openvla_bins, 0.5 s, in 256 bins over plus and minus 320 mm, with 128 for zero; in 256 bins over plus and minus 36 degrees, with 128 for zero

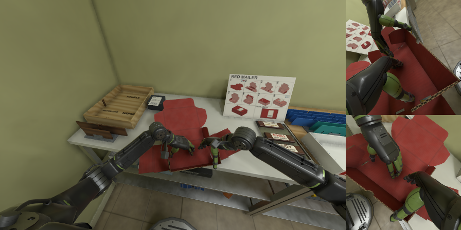R 168 203 572, -15 88 46, -34 -48 81, 96, tips 17 -18 121, 21 106 124, 4 106 125, -13 106 121, -27 100 104. L 45 211 615, 2 75 67, -99 11 -10, 96, tips 16 8 123, 21 -104 125, 4 -107 125, -13 -107 122, -28 -104 102. Base. Camera 579, 0 -75 -66

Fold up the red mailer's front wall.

128 131 130 100 135 120 243 128 131 129 128 128 128 128 128 128 128 128 128 128 128 128 128 128 128 128 128 128 221 128 128 128 128 128 128 128 128 129 128 128 128 128 128 128 128 128 128
